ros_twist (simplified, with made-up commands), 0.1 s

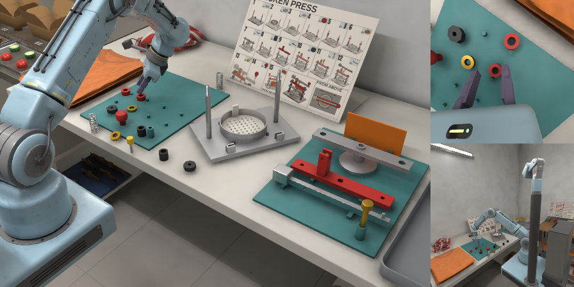R 576 206 905, -41 39 -82, 70 71 -1, 40. Base. Camera -251 -755 1580, 63 51 -59, 62 -78 -2

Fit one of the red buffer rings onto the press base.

twist: {linear: {x: 0.000, y: 0.000, z: 0.000}, angular: {x: 0.00, y: 0.00, z: 0.00}}
gripper: {position: 0.040}
cmd_vel: {linear: {x: 0.000, y: 0.000}, angular: {z: 0.00}}
